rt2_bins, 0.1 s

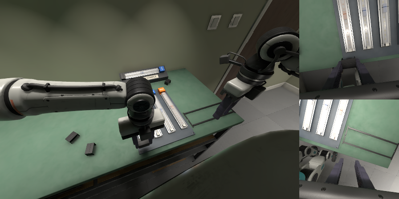R 259 -400 152, 0 0 -100, 8 -100 0, 38. L 308 -81 78, 0 1 -100, -10 -99 -1, 43. Base. Head -24 46. Camera 143 -34 497, 63 -29 -72, -41 -91 0

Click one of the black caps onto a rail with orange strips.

0 128 128 128 128 128 128 179 127 126 122 128 129 129 189 128 128 128 128 128
